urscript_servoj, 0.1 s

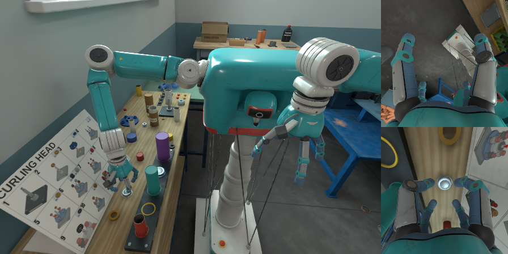R joints 39 100 -73 117 -96 52 -12, 296 -501 56, 1 0 -100, -75 -67 -1, 53, tips 0 -33 123, 33 0 123, 0 33 123, -33 0 123. L joints 106 23 -66 78 -75 100 -10, 418 -22 355, 0 0 -100, 0 -100 0, 126, tips 0 73 123, 73 0 123, 0 -73 123, -73 0 123. Torso joints 528. Base. Camera 768 -230 663, -82 -4 -57, -6 100 2
servoj([0.6727, 1.7496, -1.2767, 2.0380, -1.6702, 0.9116, -0.2159]) # right
rq_move(148) # right
set_thumb([0.000, -0.033, 0.123]) # right
set_index([0.033, 0.000, 0.123]) # right
set_middle([0.000, 0.033, 0.123]) # right
set_ring([-0.033, 0.000, 0.123]) # right
servoj([1.8420, 0.3972, -1.1530, 1.3684, -1.3175, 1.7525, -0.1751]) # left
rq_move(0) # left
set_thumb([0.000, 0.073, 0.123]) # left
set_index([0.073, 0.000, 0.123]) # left
set_middle([0.000, -0.073, 0.123]) # left
set_ring([-0.073, 0.000, 0.123]) # left
set_torso([0.528])
set_base([0.000, 0.000, 0.0000])

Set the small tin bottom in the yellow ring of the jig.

servoj([0.6651, 1.7365, -1.2810, 2.0284, -1.6821, 0.9044, -0.2121]) # right
rq_move(147) # right
set_index([0.033, 0.000, 0.122]) # right
set_middle([0.000, 0.034, 0.123]) # right
set_base([0.000, 0.000, 0.0003])
